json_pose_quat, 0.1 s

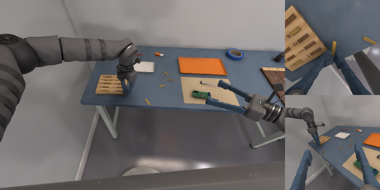R 393 -332 187, 69 70 -18, 69 -71 -14, 124. L 533 43 45, -7 8 -99, -76 -65 0, 8. Camera 93 -6 617, 58 -5 -81, -8 -100 0
{"right": {"position": [0.393, -0.332, 0.187], "rotation": [0.286, -0.729, -0.247, -0.571], "gripper": 0.124}, "left": {"position": [0.533, 0.043, 0.045], "rotation": [0.021, -0.908, 0.415, 0.050], "gripper": 0.008}}

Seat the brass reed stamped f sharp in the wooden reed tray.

{"left": {"position": [0.581, 0.074, 0.046], "rotation": [0.045, -0.821, 0.565, 0.065]}}
